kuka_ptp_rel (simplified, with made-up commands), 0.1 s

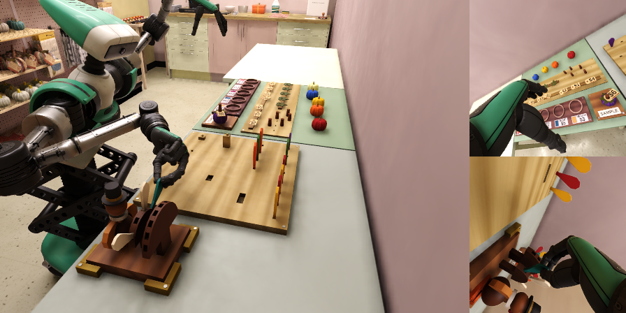R joints 107 91 -79 135 17 -108 4, 453 -507 111, -19 -95 -23, 98 -18 -7, 1, tips 15 39 124, 24 56 125, 6 54 125, -10 43 56, -22 42 51. L joints 155 47 -82 91 95 -103 45, 519 196 312, 0 0 -100, -100 0 0, 96, tips 15 12 123, 21 -106 124, 4 -106 125, -13 -107 122, -28 -104 102. Torso joints 87. Base. Camera 602 -1051 502, 2 86 -52, 100 -1 2

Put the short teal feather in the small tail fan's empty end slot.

R: PTP_REL {A1 -0.10, A2 0.44, A3 -0.02, A4 0.00, A5 -0.01, A6 0.46, A7 0.02}
R: GRIP(0.0)
